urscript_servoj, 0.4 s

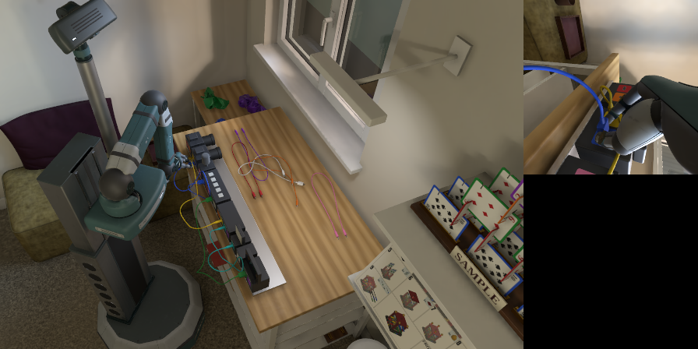R joints -90 65 122 -63 -59, 78 501 842, 51 50 -70, -69 73 2, 7, tips 14 31 124, 15 61 125, 7 46 62. Torso joints 758. Base. Camera 767 -743 2351, -16 64 -75, 96 29 4
servoj([-1.5764, 1.1298, 2.1206, -1.1020, -1.0238])
rq_move(237)
set_thumb([0.014, 0.031, 0.124])
set_index([0.015, 0.061, 0.125])
set_middle([0.007, 0.046, 0.062])
set_torso([0.758])
set_base([0.000, 0.000, 0.0000])

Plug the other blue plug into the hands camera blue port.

servoj([-1.5691, 1.1304, 2.1101, -1.0910, -1.0278])
rq_move(255)
set_thumb([0.016, 0.048, 0.119])
set_index([0.019, 0.044, 0.119])
set_middle([0.007, 0.045, 0.063])
set_base([0.000, 0.000, -0.0001])
